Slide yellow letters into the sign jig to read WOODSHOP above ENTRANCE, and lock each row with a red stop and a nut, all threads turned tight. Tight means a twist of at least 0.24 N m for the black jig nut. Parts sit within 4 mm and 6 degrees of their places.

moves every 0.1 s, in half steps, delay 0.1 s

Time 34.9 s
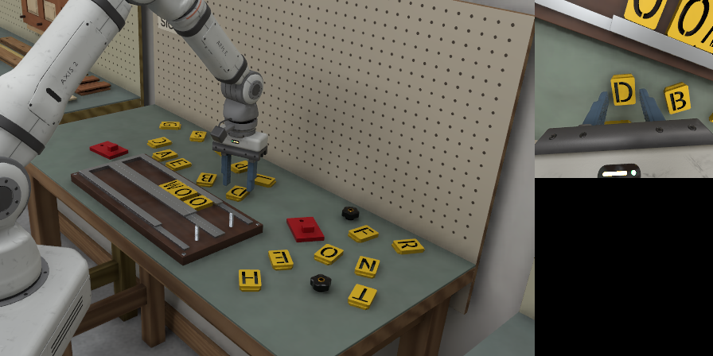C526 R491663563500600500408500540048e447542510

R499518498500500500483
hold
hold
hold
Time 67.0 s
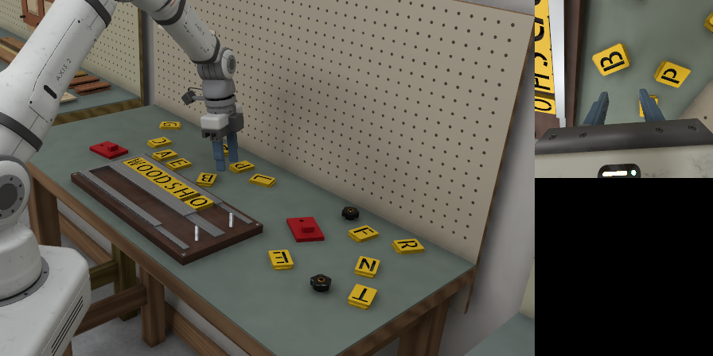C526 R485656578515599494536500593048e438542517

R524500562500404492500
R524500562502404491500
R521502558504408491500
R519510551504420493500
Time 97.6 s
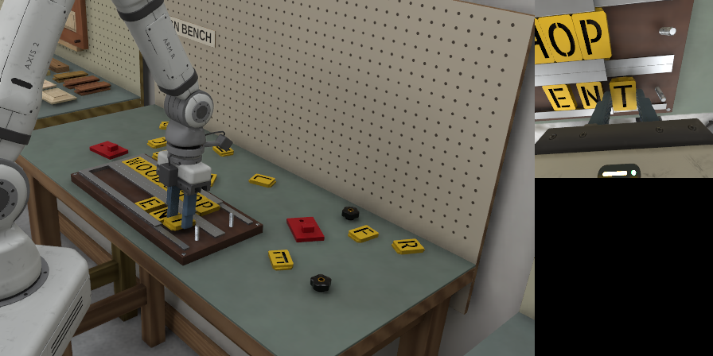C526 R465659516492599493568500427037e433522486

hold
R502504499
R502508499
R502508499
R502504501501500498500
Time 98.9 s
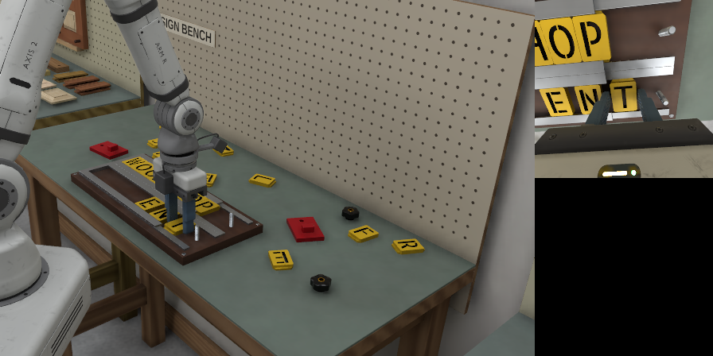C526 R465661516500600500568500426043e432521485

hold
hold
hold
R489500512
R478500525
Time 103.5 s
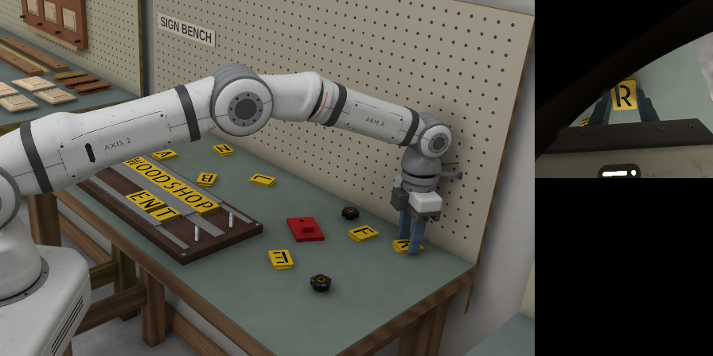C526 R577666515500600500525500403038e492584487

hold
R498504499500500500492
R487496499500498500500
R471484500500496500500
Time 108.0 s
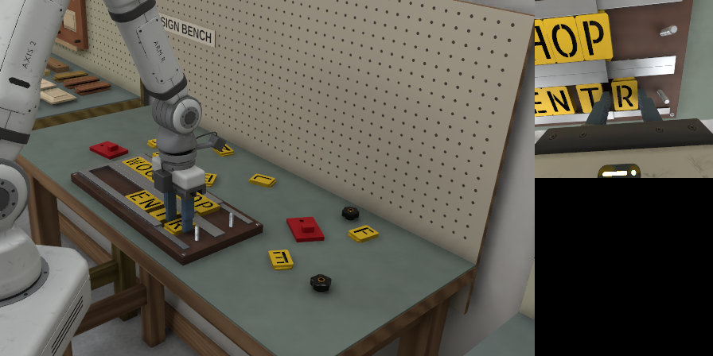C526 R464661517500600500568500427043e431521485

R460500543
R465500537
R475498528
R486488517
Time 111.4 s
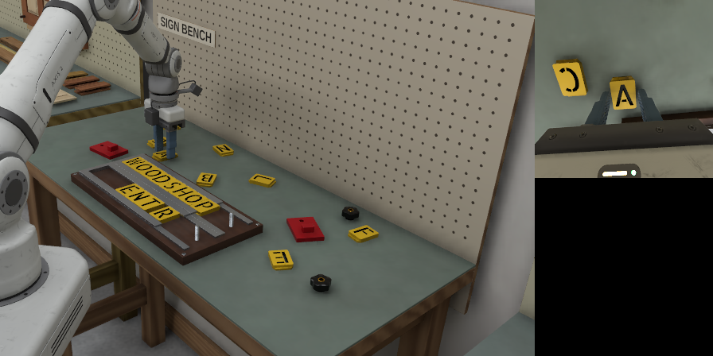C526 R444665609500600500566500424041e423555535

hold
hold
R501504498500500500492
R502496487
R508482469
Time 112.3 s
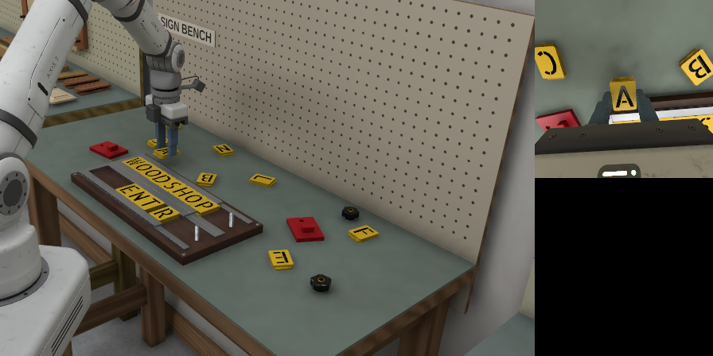C526 R448656594499600500566501425037e424545526

R531466362495498504500
R530486360495498504500
R532498360495500504500
R530500360495500504500
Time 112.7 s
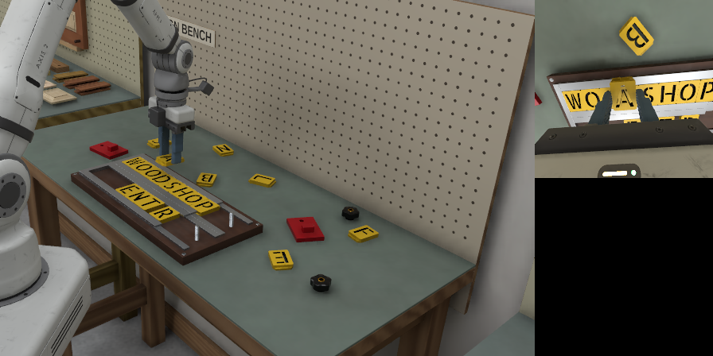C526 R454650567496600498567501426037e425530508

R530500360
R530500360497498503500
R532506360495498504500
R532516364
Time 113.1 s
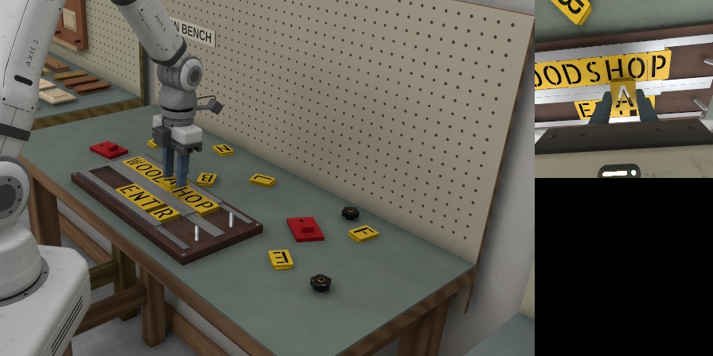C526 R460651539494600496567501426037e426523493

R526532382494500502500
R519540407
R514536446
R508524477
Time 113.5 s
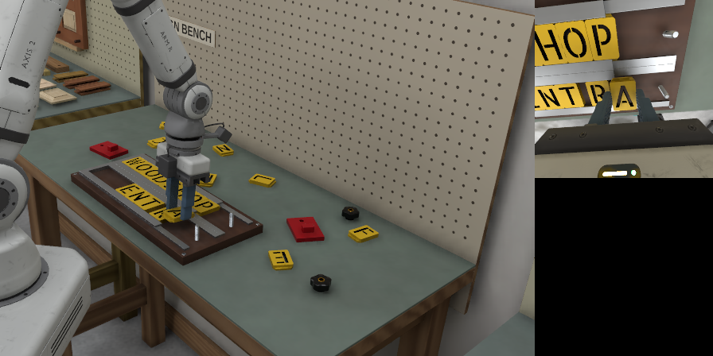C526 R464657517492599494567500426037e430521485

R503512495
hold
hold
hold
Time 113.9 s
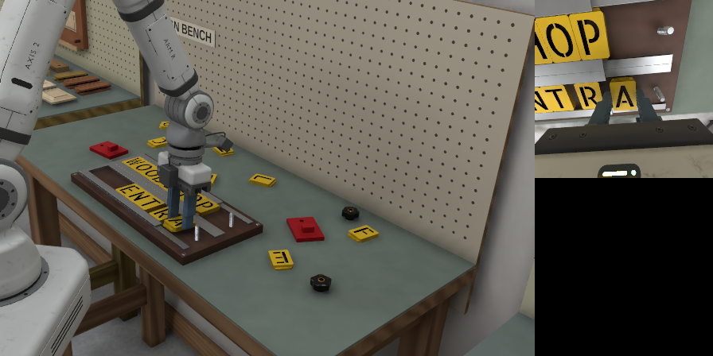C526 R465659516493599493567500426037e433522486

R499502502
R499504502500498500500
R501504504
R504502505502500499500
R503502503505500494500
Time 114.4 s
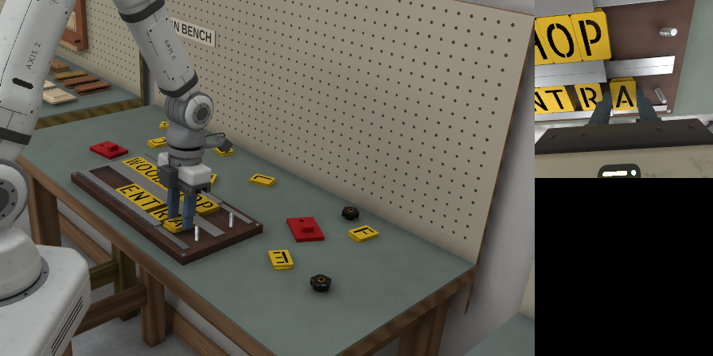C526 R465660516493599493568500427037e433522487

R502504501510500491500
R501506502511500488500
R500504500509500489510
R500502500504500493506
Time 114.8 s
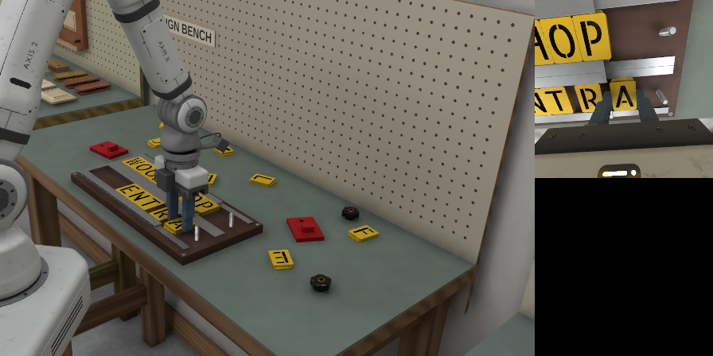C526 R465661516498600499568500426037e432522486

hold
hold
hold
hold
R489500512
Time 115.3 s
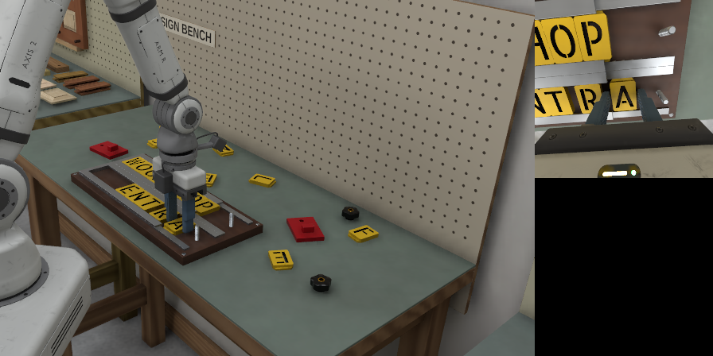C526 R465661516501600500568500426043e431521485

R478500525
R465500537
R462500542
R465500537
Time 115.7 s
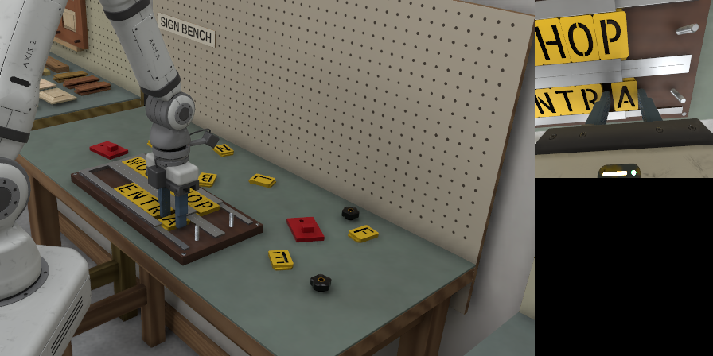C526 R460661522501600500568499426043e429521487

R475498528
R486490517502498501500
R498478513502496501500
R507460531500486500500
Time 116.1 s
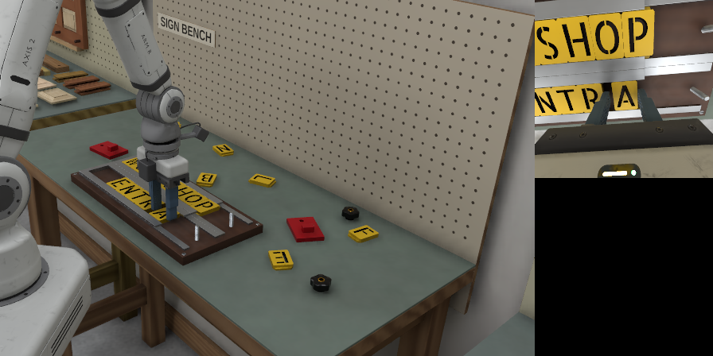C526 R456660527500600500568500427043e426521490

R513452561500476500537
R521462596500462500500
R526482618500452500500
R527496630500448500500
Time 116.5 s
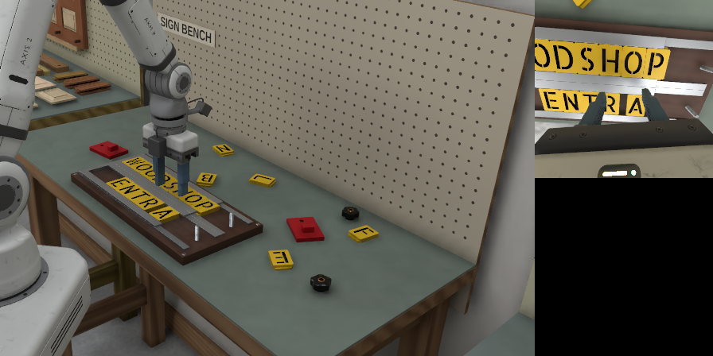C526 R459652540501600500581500442060e424521490

R527500630500446500500
R528498627500446500500
R528500627500446500500
R527500630502448499500
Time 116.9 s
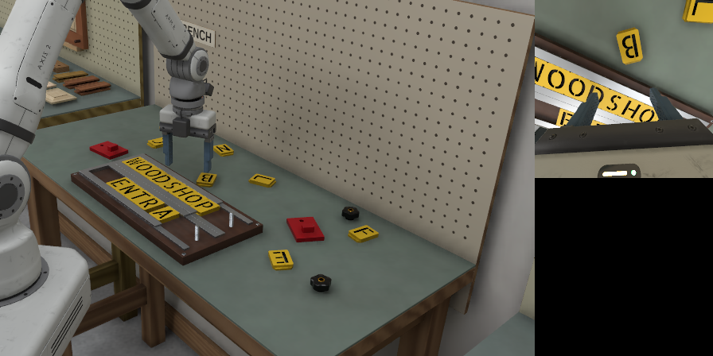C526 R464652566500600500597500476080e429529505

R527500630502448499500
R529500629502448499500
R529502629500448500500
R529508629500448500500
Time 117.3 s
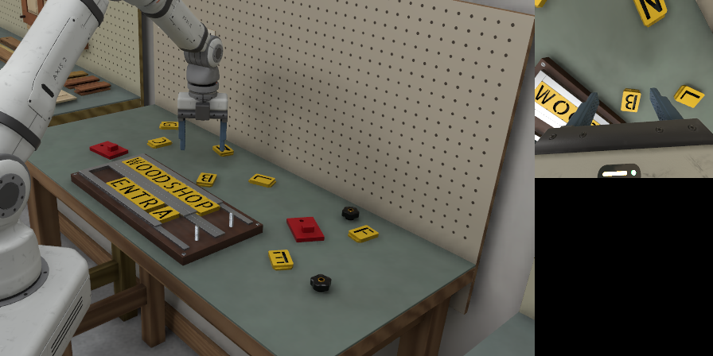C526 R470652592500600500599500512080e433542520

R528516625502448499500
R525532607502456499500
R518542584502466499500
R510538549502480499500
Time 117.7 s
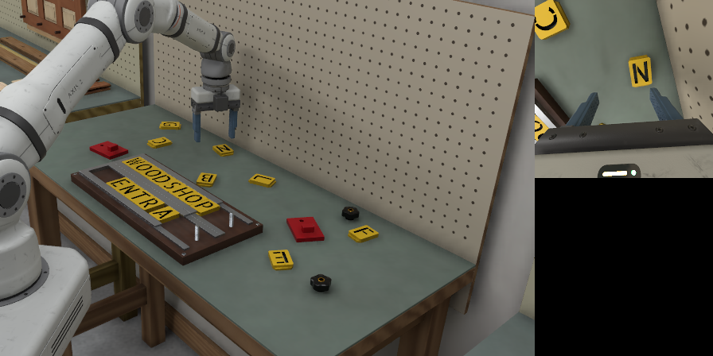C526 R475656616499600499590501544080e438564535

R506524521502490499500
R503508503
hold
hold
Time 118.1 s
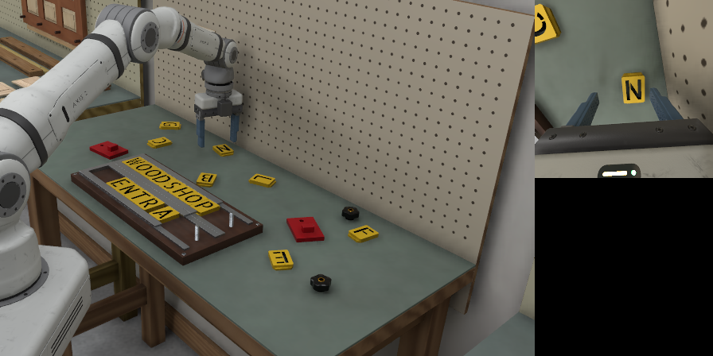C526 R476661620499600500586501550080e439574540

hold
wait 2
R500504500
R502510499
R502520499
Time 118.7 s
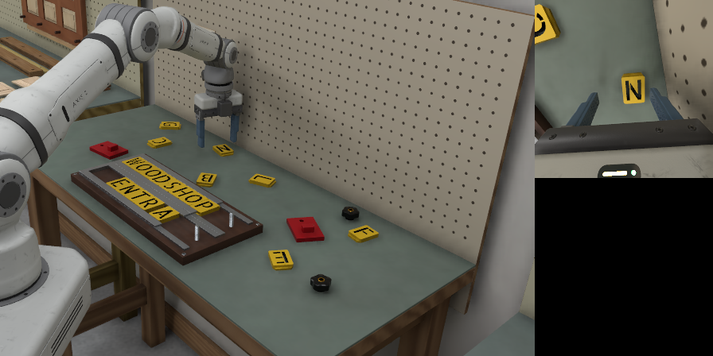C526 R476661620499600500587501550080e439574540

R502526499500502500493
R500524500
R500516500
hold
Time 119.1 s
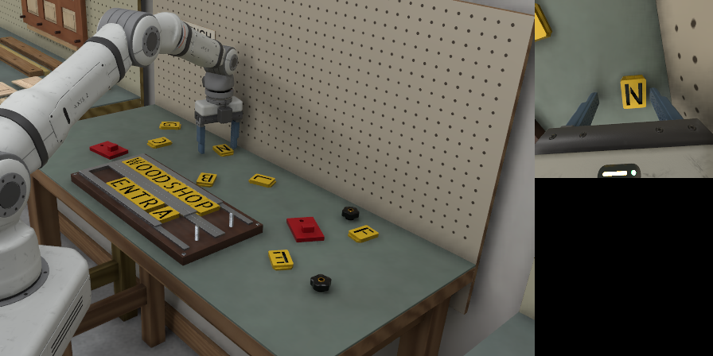C526 R476666620499600500587501549080e439576541

R500502500
hold
R500500500500500500460
R499500498500500500460
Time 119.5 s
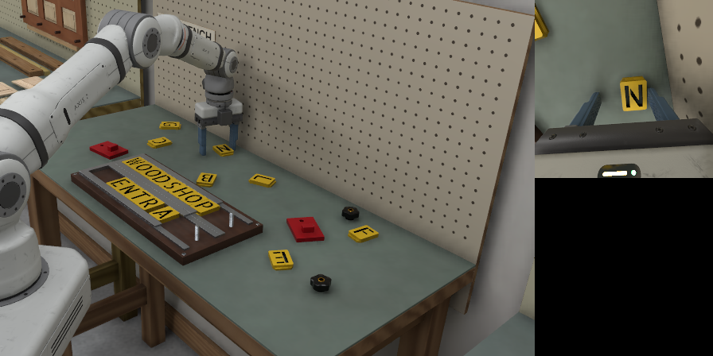C526 R476666620499600500587501549073e440577541

R499500498500500500467
hold
hold
hold
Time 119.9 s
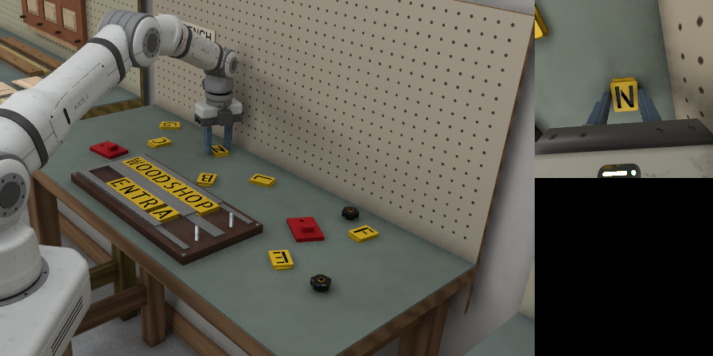C526 R476667620499600500587501549038e440576541

hold
R500498500500500500492
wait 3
R499492488500504500500
R496478470500510500500
R493450433499524498500
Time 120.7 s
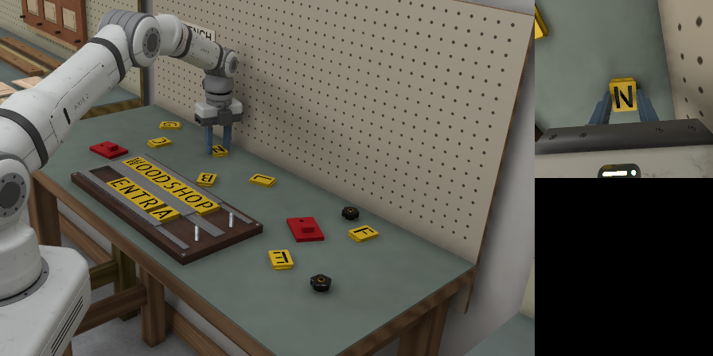C526 R476666620499600500587501549037e439575541

R490428401498536499500
R485426377496546499500
R485442367496548499500
R486468365494550500500
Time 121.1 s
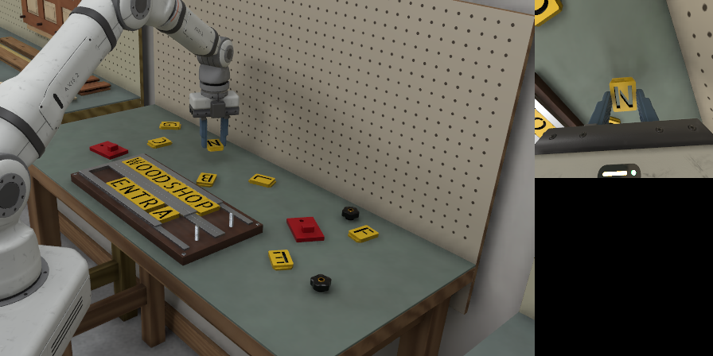C526 R474655602500600499596500528037e437554529

R485486363494550502500
R485498363494550502500
R484500365494550502500
R486500365494550502500
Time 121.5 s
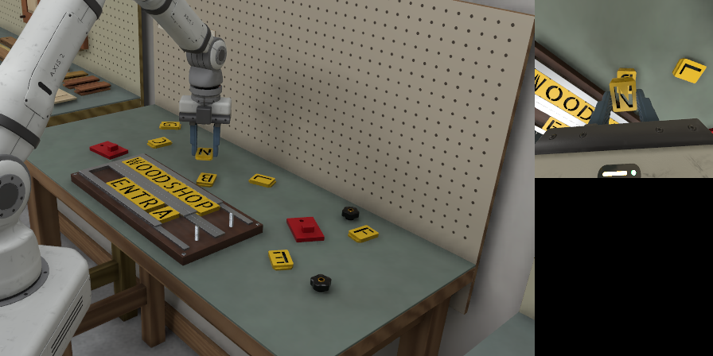C526 R471650575500600496600500494037e433536513

R486500365496550501500
R486500365496550501500
R484500365494550502500
R486506367495550504500
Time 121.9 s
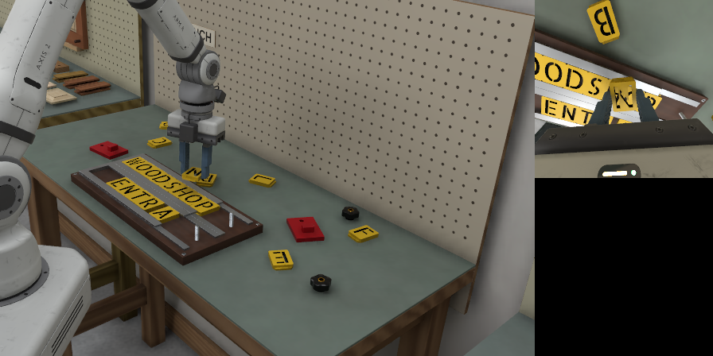C526 R468650548497600495592500460037e431526498

R487516368495548504500
R488532387497542503500
R489542412496532501500
R496538449498520501500
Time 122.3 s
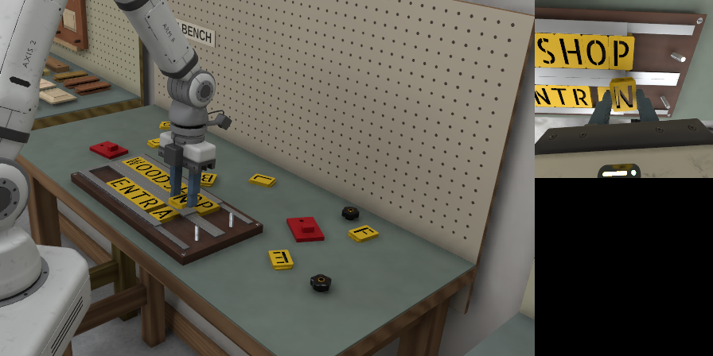C526 R465654523493600494574501433037e430521486

R498524478
hold
R500502500
hold
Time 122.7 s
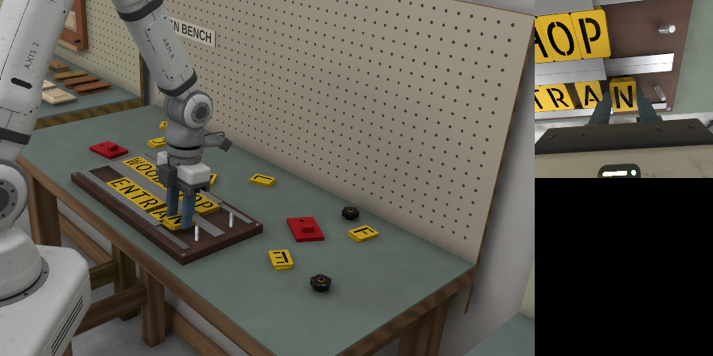C526 R464659516492599493568500426037e432522486

hold
hold
R501506502
R501512502
R503510503
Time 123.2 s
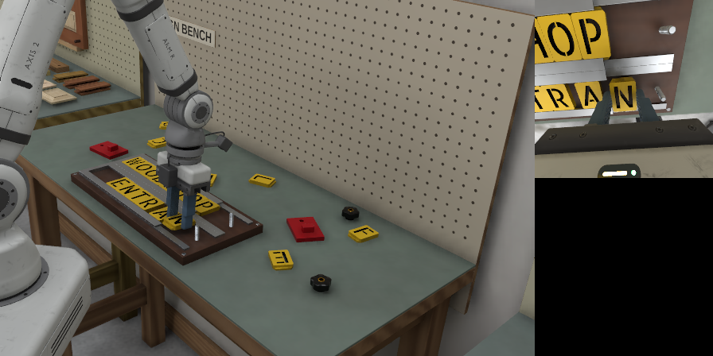C526 R464659516493599493568500427037e433522486

R503504503501502498500
R502502501505502494500
R502504501508500491500
R502504501509500489500
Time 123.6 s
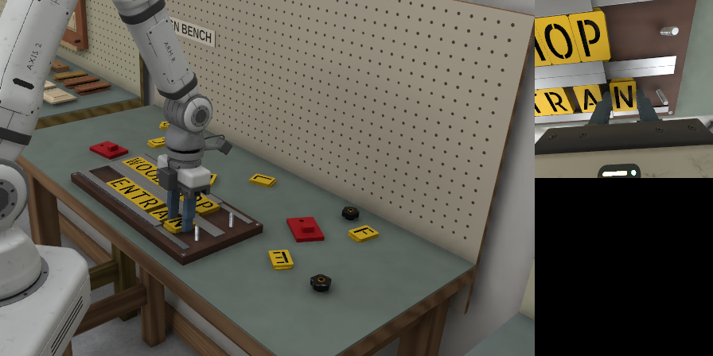C526 R465661516494600494567500426037e433523487

R502504499509500489510
R500504500507500494506
R500502500503500497500
hold
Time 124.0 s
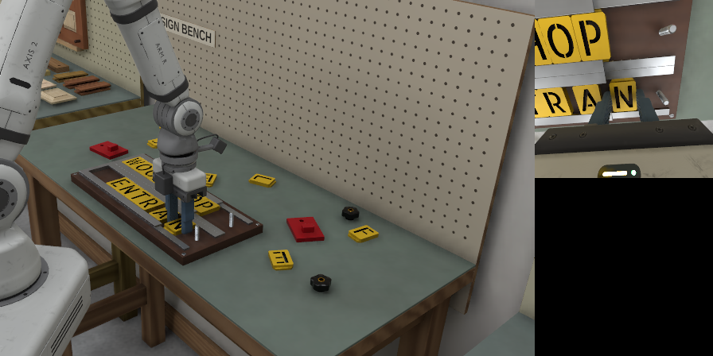C526 R465662516500600500568500426039e432521485

hold
hold
hold
R489500512
R478500525
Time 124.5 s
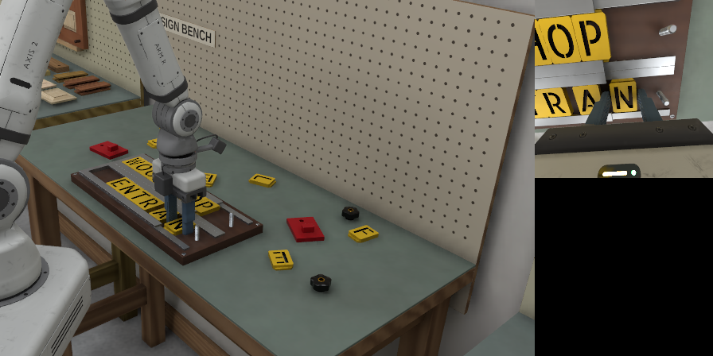C526 R465662516501600501568500426043e432521485

R465500539
R460500543
R465498537
R475498528
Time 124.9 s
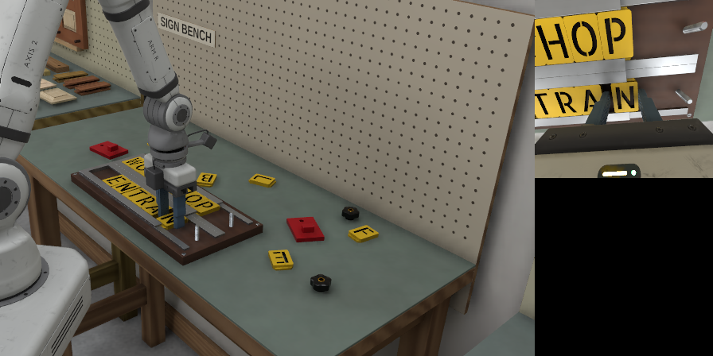C526 R459662523501600500568500426043e429522489

R488490516
R495478512501494502500
R496458528501476502500
R490446553500454500505
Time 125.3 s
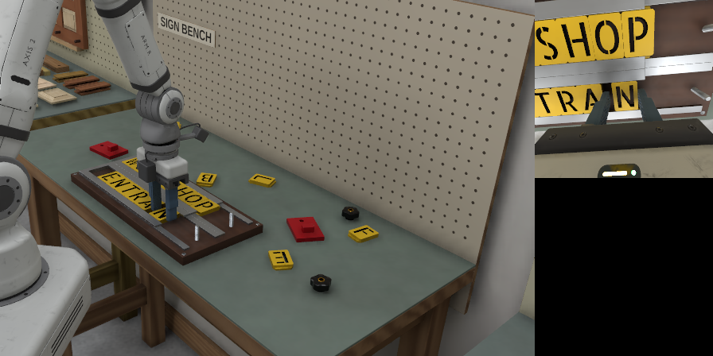C526 R455660527501600500568500427043e426521489

R484456582500430500500
R481476601500414500500
R482494609500406500500
R482500611500404500500
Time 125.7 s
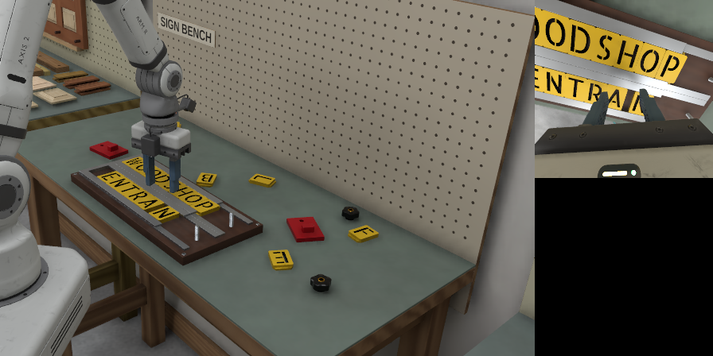C526 R453652541500600501593500463048e422521491

R482500609500404500500
R482500609500404500500
R480500610500404500500
R480500610502404499500
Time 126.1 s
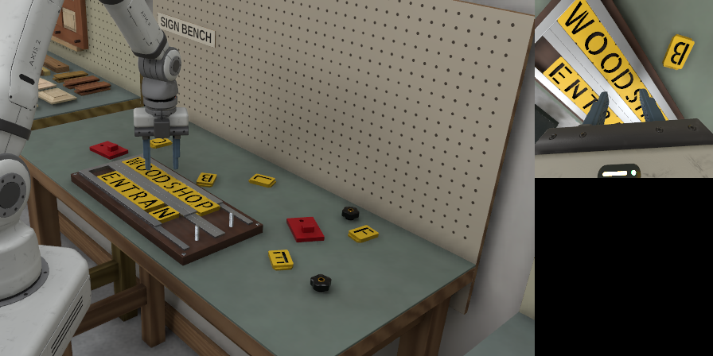C526 R449652563500600500596500528048e422527504

R480500612502404499500
R482500611502404499500
R482500609501404498500
R482500609502404499500
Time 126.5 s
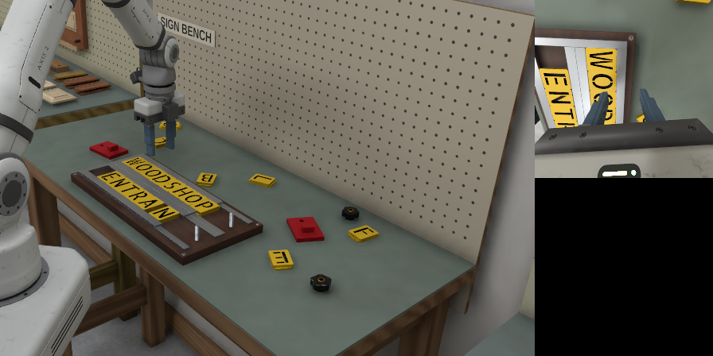C526 R445652586499600500558501582048e421535517

R482500609502404499500
R482502611500404500500
R482508609499404498500
R481516607502406499500
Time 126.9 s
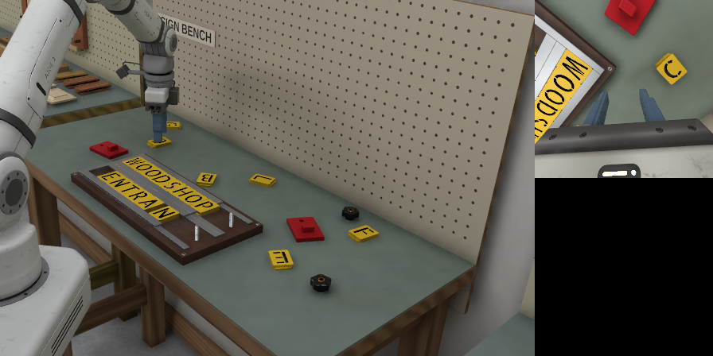C526 R442652608500600499494501600048e420548530

R483532592502420499500
R488542572502436499500
R493538541502462499500
R499522517502484499500
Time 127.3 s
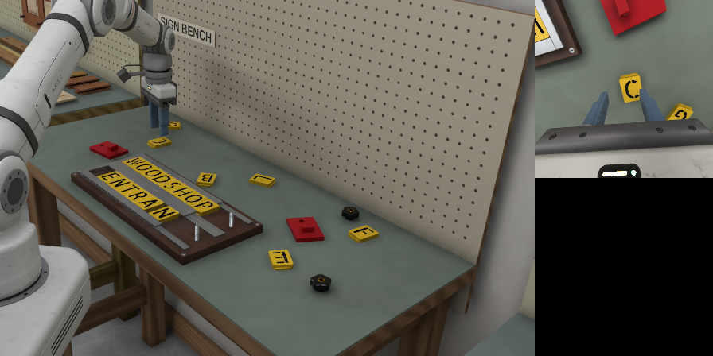C526 R438658627500600499442501581048e419565542

R501508504
hold
hold
hold
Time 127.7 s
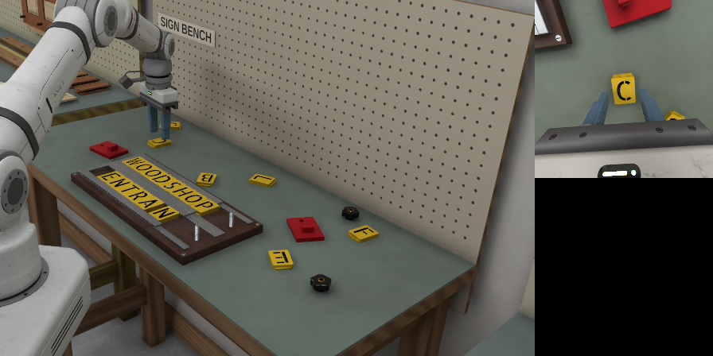C526 R438661629500600500436501577048e419569544

hold
hold
R500504500500498500500
R499510498
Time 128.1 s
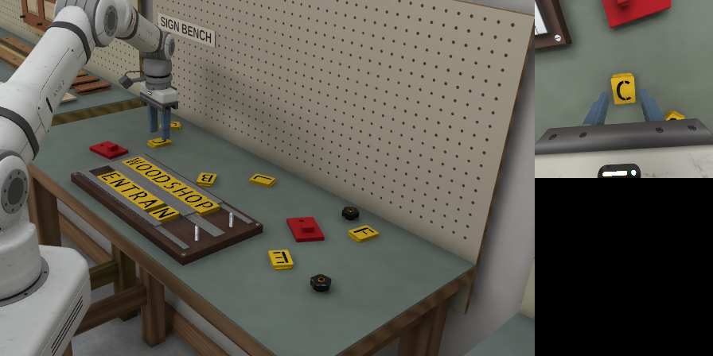C526 R438661629500600500436500577048e419569544

R499520498
R500526500500500500493
R500524500
R500516500500500500483
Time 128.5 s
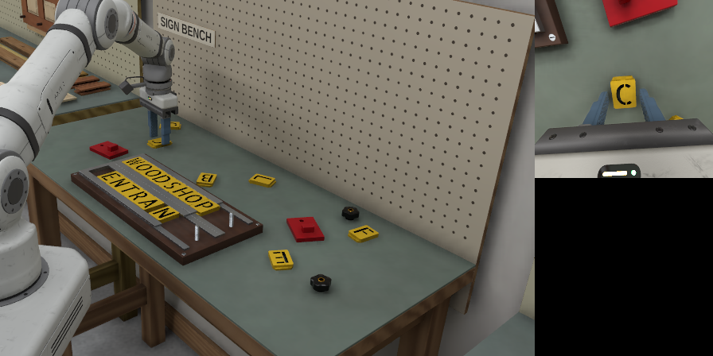C526 R438665629500600500435500576048e419570545

R499508498
hold
hold
R501502498500502500492
R503494489500508500500
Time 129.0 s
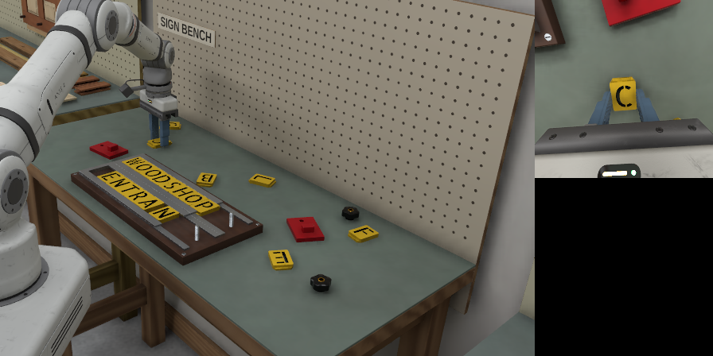C526 R438666629500600500435500576037e419571545

R507482473500520500500
R515452437502548499500
R523428406502574499500
R528426382501592498500
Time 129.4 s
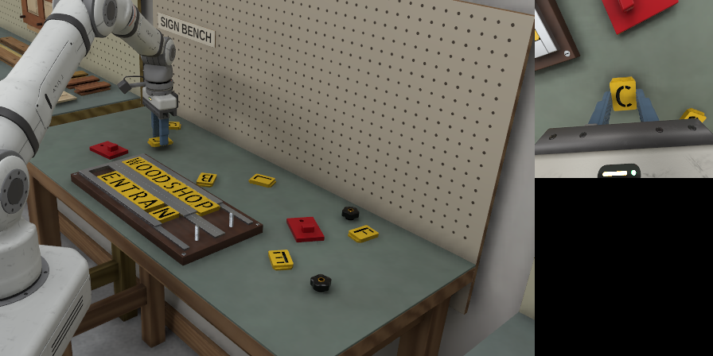C526 R440660621501600501454500589037e420564541

R530444375499598498500
R530468373499600498500
R529486371498600499500
R529496371497600497500
